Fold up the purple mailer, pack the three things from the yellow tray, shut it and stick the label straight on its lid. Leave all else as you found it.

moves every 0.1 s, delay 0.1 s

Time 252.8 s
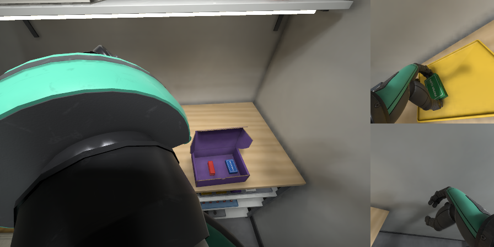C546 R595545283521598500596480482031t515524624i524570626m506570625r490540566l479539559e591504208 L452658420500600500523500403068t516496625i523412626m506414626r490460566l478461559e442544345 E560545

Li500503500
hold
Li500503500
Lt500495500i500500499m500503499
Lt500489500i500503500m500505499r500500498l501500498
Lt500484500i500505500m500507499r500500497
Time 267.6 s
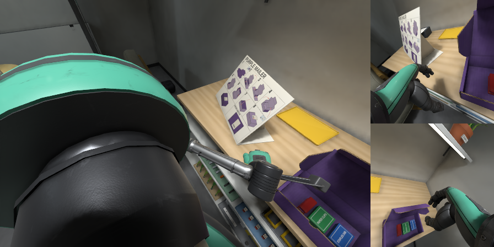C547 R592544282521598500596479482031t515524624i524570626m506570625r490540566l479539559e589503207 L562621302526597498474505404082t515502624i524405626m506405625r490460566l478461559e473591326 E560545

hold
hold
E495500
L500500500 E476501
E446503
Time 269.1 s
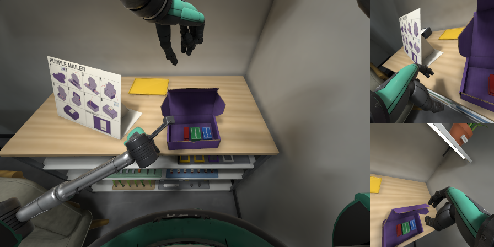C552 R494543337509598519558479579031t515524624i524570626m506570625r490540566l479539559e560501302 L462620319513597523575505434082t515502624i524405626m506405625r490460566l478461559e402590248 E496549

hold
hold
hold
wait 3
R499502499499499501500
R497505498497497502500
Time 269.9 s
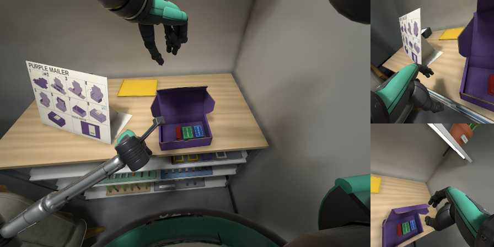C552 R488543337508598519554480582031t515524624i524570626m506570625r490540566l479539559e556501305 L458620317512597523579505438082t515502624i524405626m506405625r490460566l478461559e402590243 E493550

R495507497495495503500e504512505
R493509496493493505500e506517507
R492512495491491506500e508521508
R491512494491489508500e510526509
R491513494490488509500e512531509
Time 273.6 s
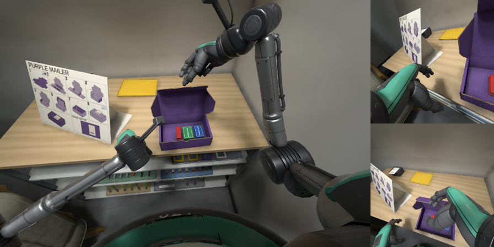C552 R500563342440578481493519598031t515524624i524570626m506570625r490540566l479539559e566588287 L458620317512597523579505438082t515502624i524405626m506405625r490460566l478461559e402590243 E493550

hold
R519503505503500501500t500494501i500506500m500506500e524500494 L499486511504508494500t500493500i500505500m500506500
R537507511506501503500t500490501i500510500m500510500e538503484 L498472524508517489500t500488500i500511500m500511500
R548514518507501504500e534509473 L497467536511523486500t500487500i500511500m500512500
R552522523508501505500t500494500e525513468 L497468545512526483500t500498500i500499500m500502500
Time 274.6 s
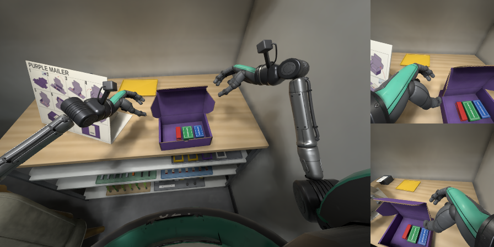C552 R533585358431572498495498600052t515513625i524580626m506580625r490540566l479539559e583596266 L457600351564573524528506404055t515487624i524417626m506419625r490460566l478461559e386573243 E493550

R508539531506502503500 L499498513t500499500i500501500m500501500r500500499l501500500
R502521521503501502500 L499499502501500499500t500502500i500501500m500499500
R499506507 Lr500500501l500500501
hold
hold
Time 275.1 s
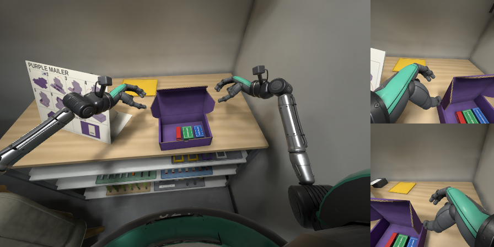C552 R537599368428569504497492600052t515513625i524580626m506580625r490540566l479539559e580598263 L457599357569569523524509403051t515486624i524420626m506420625r490460566l479461559e387573248 E493550

hold
hold
R500500501
R501499501 L501500501
R501499501
L500500500
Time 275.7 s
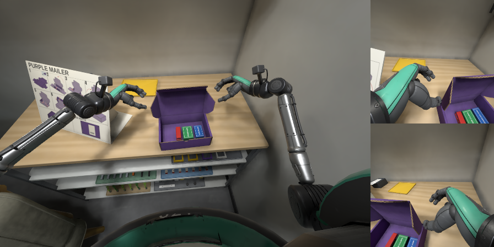C552 R537599368428569504497491600052t515513625i524580626m506580625r490540566l479539559e580598263 L457599357569569524524509403052t515487624i524420626m506420625r490460566l478461560e387573248 E493550

hold
hold
R496502500501500500500 L502502502
R491504500 L505504503
R487503498502500501500 L510504502502500500500
R485501496504499502500 L514502500504501499500
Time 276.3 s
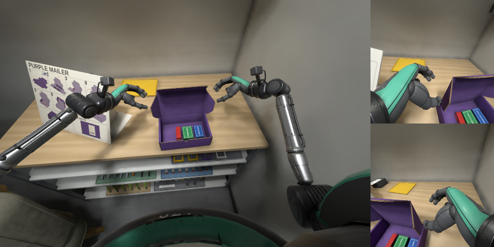C552 R535600368428569505497491600052t515513625i524580626m506580625r490540566l479539559e579599263 L458600358569569523524509403052t515487624i524420626m506420625r490460566l478461560e388574249 E493550

R484500494505497502500 L517500499505503499500
R483500494504494502500 L517499499506506499500e503501504
R484500495504488502500 L517500499505512499500e496488511
R485500497504481502500 L515500501504518499500e493479518
R485501498503478501500t501500500 L513501503503521501500e500485520
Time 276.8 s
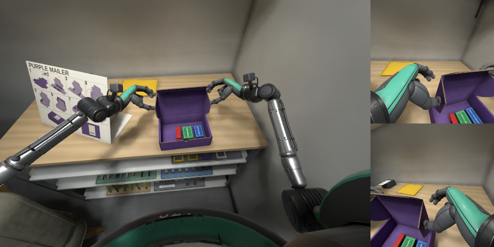C552 R527600366425566502488483598052t514513625i524580626m506580625r490540566l479539559e576600262 L467600358572566522514517402052t515487624i524420626m506420625r490460566l478461560e390575252 E493550

R485500498503478500500 L513500503503522502500e509497519
R487499498503481499500t502500500 L513498501502520501500
R490499497502486499500 L511498500502516501500
R494499498501492499500 L507498499502509501500
Rt502500499
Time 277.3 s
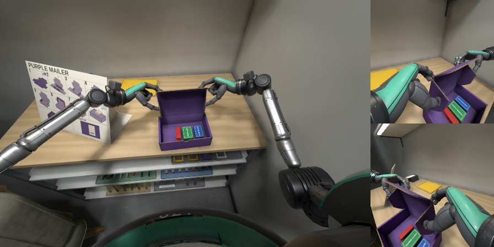C552 R520600363429567479453478586052t514513625i524580626m506580625r490540566l479539559e576595273 L474601358574567498478522405053t514487624i524420626m506420625r490460566l478461560e394573260 E493550

Lt502499500
Rt502501500
Rt503501500
L501500500
R498502495503494501500 L503502496504506500500t502499501
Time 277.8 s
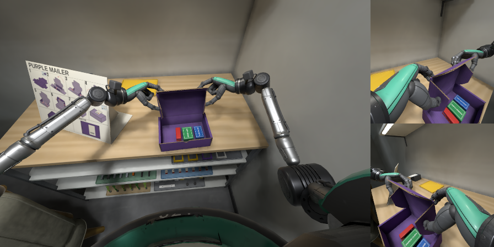C552 R519600363430567477451478584052t514513624i524580626m506580625r490540566l479539559e576594274 L474600357574567497475522406052t514487624i524420626m506420625r490460566l478461560e394573261 E493550

R496506489508486503500 L505506490509513499500
R496509486511482504500 L506510486511517499500t502499500
R496511486511481504500t501500501 L506511487511518500500t502499500
R497512488508484501500 L505512489508515502500
R498514491505489498500t499501501 L504515491504511503500t500499500
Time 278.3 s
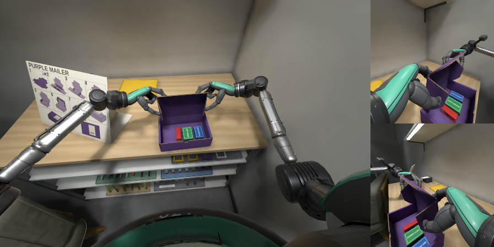C552 R518604358433568470434464566053t517513624i524580626m506580625r490540566l479539559e574594276 L477604352573568490455536418053t517487625i523419626m506420625r490460566l478461560e399579261 E493550

R499516492503493495500 L503516492502507505500
R499516492503496493500 L503516492502504507500t499499500
R500515492505500491500t498502500 L503515493502500511500
R501513493508505488500 L502514493503496514500t498499499i500503499
R501512494507507489500i500498500 L501512494503493513500
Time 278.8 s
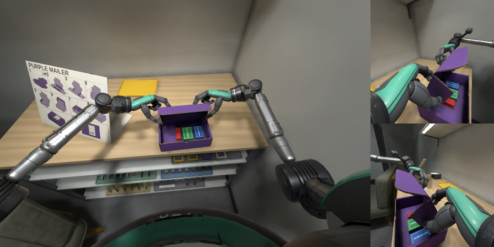C552 R518612353444576468424466555054t516512625i524581626m506580625r490540566l479539559e575594276 L478612348563576486442534426053t517487625i524418626m506420625r490460566l478461560e400579261 E493550

R501511494503507491500t499503499 L501511494501493509500
R502511495499507494500 L500511495498493506500t499498500i500503500e491493497
R502511496497507496500i499497499 L499511495496493503500i500503500e493494498
R502509498497505497500i499496499 L499509497496495501500i500504500
R501505498497503498500t501502500 L500505498497497501500t501497500
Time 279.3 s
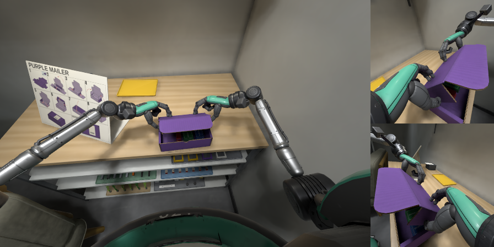C552 R519618351452585479427475563053t514513624i524582625m506581625r490540566l479539559e579597268 L478618345552585493448525418054t514487624i524419625m506419625r490460566l478461560e395576259 E493550

R501503499 L500503499m500502500
Rt502502500m500497500 Lt502497501i499503501
Rm499497500 Lm500503500
Rt503502501i499497501m499496500
Lt503497500i499502500
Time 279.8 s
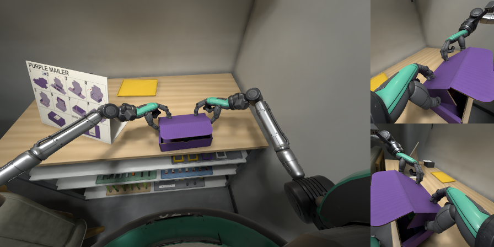C552 R519619350453585478428477566053t513513624i524580625m507582625r490540566l479539559e579597267 L478620345552585492450523417053t513487625i524420626m507418625r490460566l478461560e394575259 E493550

Rt503502500 Lm500503500
Ri500498500m499495499 Li498502500
Rt503502500 L498501500t503500500i498499500m499501500
R502501500t503502500 L491499500t503501500i499498500
R504501500t503502500i500499500 L483496502i500498500
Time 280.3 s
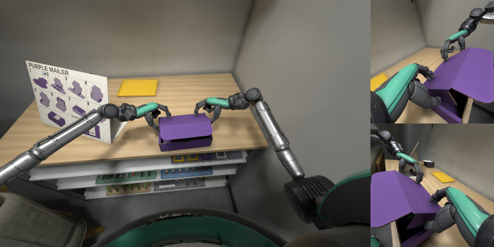C552 R519619350453586478428477566052t514513624i524579626m506582625r490540566l479539559e579597267 L477620345552585492450523417052t515486625i523420626m507418626r490460566l478461560e394575259 E493550

R505501500m500495500 L483491505499499501500t501502500i500498500m500499500
R504501500 L487487508498498501500t499502500i501498500
L492482511498497501500
Rm500495499 L494478513497496502500t498501500
L497475511496494503500
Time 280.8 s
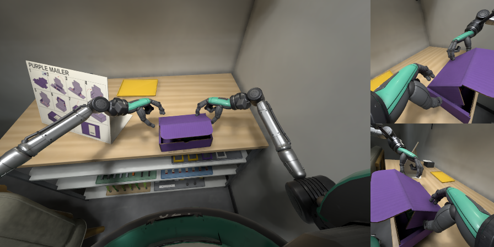C552 R521619350453586478428477566052t516513625i524580626m506581626r490540566l479539559e580597267 L470615348551586492452520415056t516489625i523417626m506418625r490460566l478461560e392572259 E493550

Rt500502499i499498499m500494499 L503476507495492505500
L520477501491488507500
Ri499499499 L537477497488483509500
Rt499502500 L545479492485478512500
L546482488484475513500
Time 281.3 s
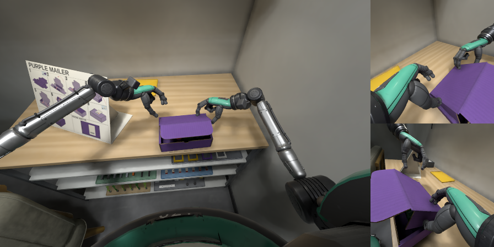C552 R521619351453586478428478566052t516513624i523579625m506581625r490540566l479539559e580597267 L477602350543590488468503405057t515489625i524417626m506418625r490460566l478461560e394566267 E493550

L541486485485475513500
Ri501500500 L534492482486478512500
Ri501500501 L525500479489482509500
Rt499501501 L518507478491487507500e521498513
Ri500500501 L511510482493491505500
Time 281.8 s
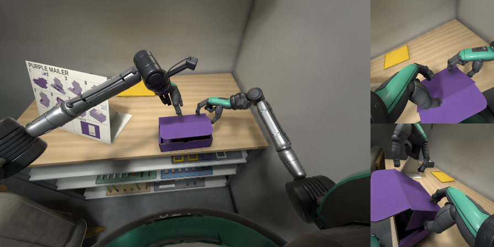C552 R521619350453586478428478566052t515514624i524580625m507581625r490540566l479539559e579597267 L496597341530593479511475404057t515489625i524417626m506418625r490460566l478461560e412563284 E493550

L506509487495494503500
Rt500501500 L503506492
L501502497499499501500
hold
Rt501501500
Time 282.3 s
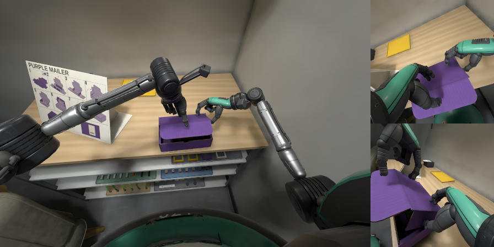C552 R521619351453586478428478566052t514514625i524580626m507580625r490540566l479539559e580597267 L500600335527593475523469408057t515489625i524417626m506418625r490460566l478461560e416564286 E493550

Rt501498500i500503500m499497499 L500501500
Rt501495499i500507499m499501499 L500505496503501500500
Rt501494499i500508499m499502499 L501509492506501501500
Rt501494500i500504500m500503500 L501509491507501502500
R501500500t500498500i500500501 L502508492507501502500
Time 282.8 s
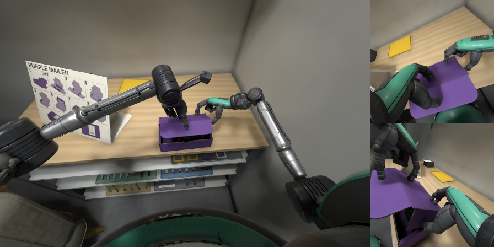C552 R521619350453586478428478566061t515509624i524587625m506582624r490540566l479539559e580597267 L500603333525595480522474406057t515489625i524417626m506418625r490460566l478461560e415565285 E493550

R506495504i500498500m500502501 L502506494506500501500
R511489509501499500500m500502501 L501505495504500501500
R508489513503495498500t500501500 L500504497503500501500
R499493517507490496500 L500503498503500500500
R484497525512485494500 L500502498502500500500
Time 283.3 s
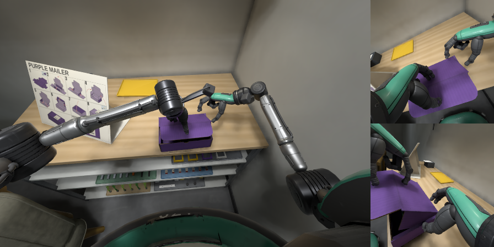C552 R524616355456587478424477561063t515507624i524585625m506585626r490540566l479539559e580595270 L500605331523597489522484404057t515489625i524417626m506417625r490460566l478461560e414567283 E493550

R470499533515480493500 L500502498502500500500
R463501535516478491500 L500502498502500500500
R462503531516479491500 L500502499502500501500
R465507518514483493500 L500502498502500501500
R470514504510487495500 L501502498503500500500m500501500
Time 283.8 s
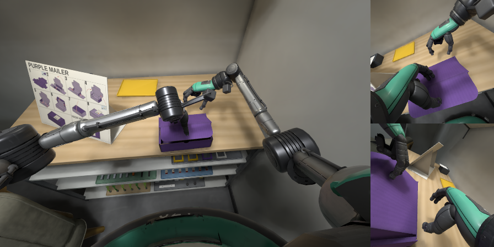C552 R508617371475596490405478523062t515508624i524585625m506585626r490540566l479539559e567582292 L500606330522597494522489403057t515489625i524417626m506417625r490460566l478461560e413567282 E493550

R475525494506493498500 L501503498505500501500
R479533490 L500504498508500501500
R486530489 L500506499511500502500t500500499
R494520490 L500508500514500502500
R499510491 L501508500515500502500e498503497
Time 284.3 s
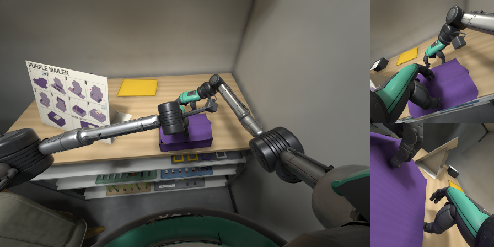C552 R497631368478597495403479513062t515508624i524585625m506585626r490540566l479539559e558583293 L500609330520598508523504403058t515490624i524417626m506418625r490460566l478461560e413569281 E493550

R501504493 L500508501514500502500m500499500
R500501496 L499508505510500501500
L499508508505500501500t501497500
L498508510503500501500t501495500
Rt504500501 L498508511503500500500
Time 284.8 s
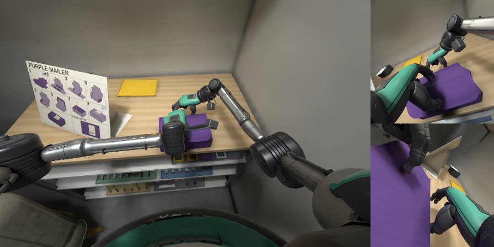C552 R497633366478598496403479513062t512508624i524585625m506585626r490540566l479539559e559585291 L500613333517595525522521405061t515493624i524417626m506417625r490460566l478461560e412571280 E493550

Rt505500501 L498509508505500500500t501493501
L499509505506500501500t501492501
Rt506500500 L500511500508499501500
L500512497509499501500t501492500
Rt506500500 L500511495510500501500t501492500
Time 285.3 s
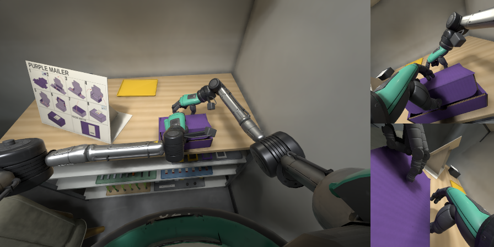C552 R497633366478598496403479512062t513508624i524585625m506585626r490540566l479539559e559585291 L500617334517592535521531407059t515491624i524417626m506417625r490460566l478461560e412573278 E493550

Rt506500500 L500508495508500501500e501504497
R500501498 L500505495498499500500e500499501
L500501497488499498500
L500500498482500498500t501494500m500502500
Rt505500501 L500502499480500498500m500504500
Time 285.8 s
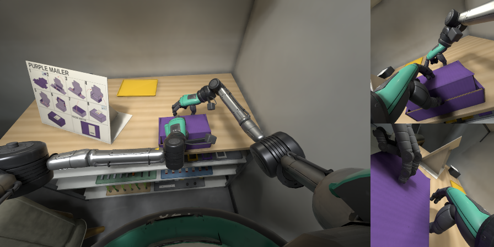C552 R497633366478598496403479512062t516508624i524585625m506585626r490540566l479539559e559585291 L500620332517593532522528406056t515486625i524417626m507414625r490460566l478461560e413574278 E493550

L500503501479500497500t500498500
L500504501480500497500t500499500m499505500
Rt502501500 L500505500487500498500t500500499m499506501
Rt501501500 L501506499t500501500
L501507498t500503500m499505500
